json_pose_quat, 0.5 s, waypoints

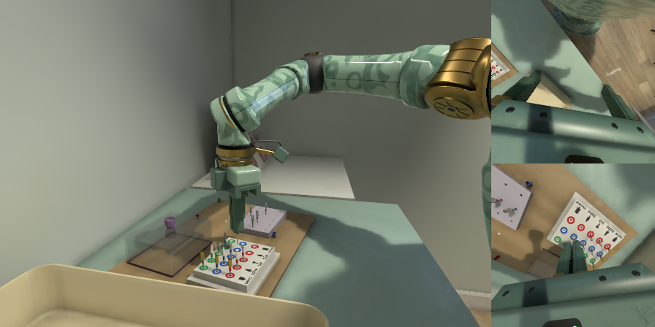R 418 -421 89, 0 0 -100, 0 100 0, 3. L 285 1 319, 0 0 -100, 0 100 0, 110. Base. Camera 611 65 335, -39 -89 -24, -92 40 0
{"right": {"position": [0.418, -0.421, 0.089], "rotation": [0.002, -0.001, -1.000, 0.002], "gripper": 0.003}, "left": {"position": [0.285, 0.001, 0.319], "rotation": [0.001, 0.000, -1.000, 0.000], "gripper": 0.110}, "base": [0.000, 0.000, 0.000]}

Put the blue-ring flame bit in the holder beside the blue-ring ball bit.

{"right": {"position": [0.418, -0.420, 0.079], "gripper": 0.000}}
